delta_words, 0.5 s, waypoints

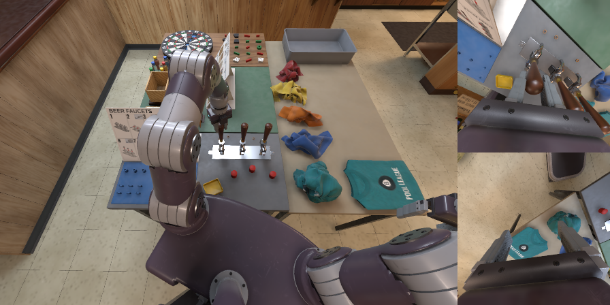R 552 562 96, 0 100 0, -91 0 42, 94. L -38 687 525, 0 100 0, 90 0 43, 33. Base. Head 25 60. Camera 922, 0 87 50, 100 0 0

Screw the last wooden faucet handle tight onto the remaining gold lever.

R right 0 tipaway 0 L right 0 cw 17 open 15 B500500500
